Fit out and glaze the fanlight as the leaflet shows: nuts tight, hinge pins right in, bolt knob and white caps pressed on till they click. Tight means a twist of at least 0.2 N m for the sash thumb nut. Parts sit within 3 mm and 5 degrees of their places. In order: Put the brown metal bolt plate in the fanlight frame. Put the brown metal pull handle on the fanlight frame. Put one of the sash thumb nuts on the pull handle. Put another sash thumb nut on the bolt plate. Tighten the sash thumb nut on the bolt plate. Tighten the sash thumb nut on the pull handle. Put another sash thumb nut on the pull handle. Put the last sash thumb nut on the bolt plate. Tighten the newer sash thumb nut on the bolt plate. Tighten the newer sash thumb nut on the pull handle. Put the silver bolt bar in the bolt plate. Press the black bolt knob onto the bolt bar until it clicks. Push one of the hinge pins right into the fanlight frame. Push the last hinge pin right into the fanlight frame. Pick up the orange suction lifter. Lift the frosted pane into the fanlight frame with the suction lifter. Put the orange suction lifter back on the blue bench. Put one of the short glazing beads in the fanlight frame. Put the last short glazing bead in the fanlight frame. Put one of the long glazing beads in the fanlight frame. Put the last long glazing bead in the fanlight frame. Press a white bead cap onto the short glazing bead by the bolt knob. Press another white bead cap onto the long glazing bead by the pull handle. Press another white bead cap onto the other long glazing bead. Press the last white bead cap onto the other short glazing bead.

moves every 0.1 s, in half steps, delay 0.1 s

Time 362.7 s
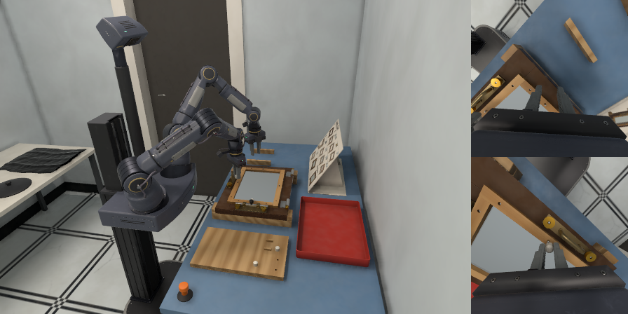C527 R493702586500600500448500585016e469603523 L520694636501600500586499550031e461583641

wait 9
R498500498
R498502498
R499506496
R499508496
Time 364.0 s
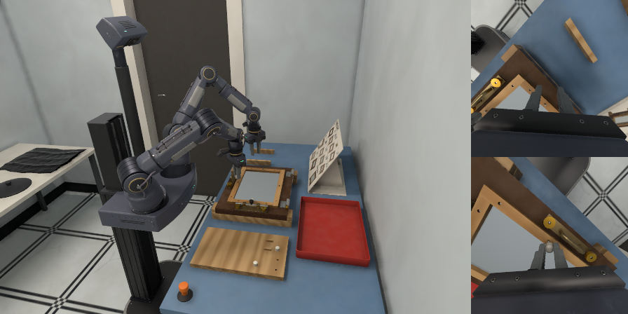C527 R494702586500600500448500585016e469604523 L520694636501600500586499550031e461583641

R498510498
R498510498
R498508498
R498508498
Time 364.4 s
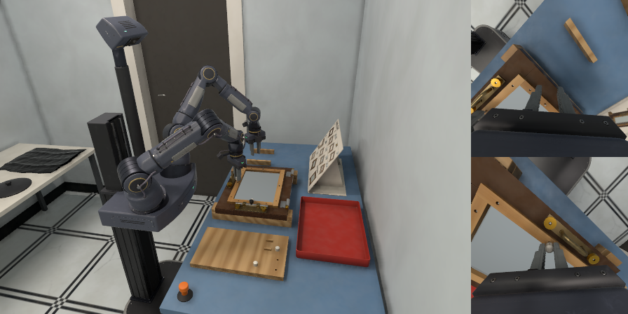C527 R494705586500600500448500585016e469605523 L520694636501600500586499550031e461583641

R498510500
R498510500
R498510500
R498508498
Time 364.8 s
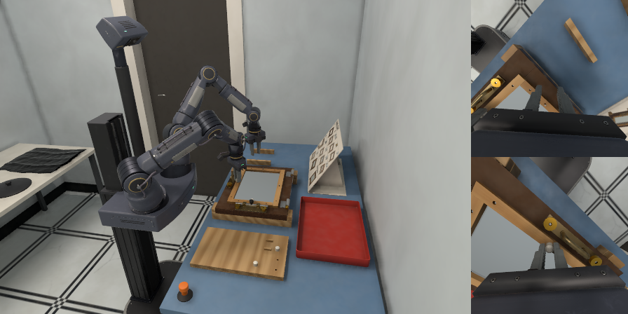C527 R494707586500600500448500585016e470606524 L520694636501600500586499550031e461583641

R496508497
R496508497
R498510500
R498498498
